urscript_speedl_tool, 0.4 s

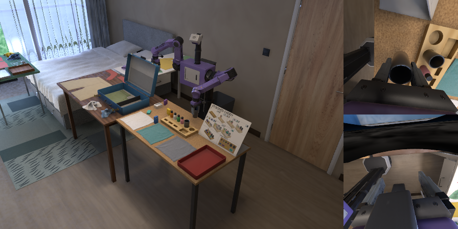R -173 1095 2841, 0 100 0, -72 0 69, 94. L 228 1253 2156, 0 100 0, -76 0 -65, 50. Base. Camera 2207, 0 51 86, 100 -1 0

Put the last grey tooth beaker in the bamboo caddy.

speedl(in_tool([0.000, 0.000, 0.000, 0.00, 0.00, 0.00]), a=5) # right
rq_move(0) # right
speedl(in_tool([0.095, 0.142, -0.035, 0.01, 0.00, 0.00]), a=5) # left
rq_move(128) # left
set_base([0.000, 0.000, 0.000])
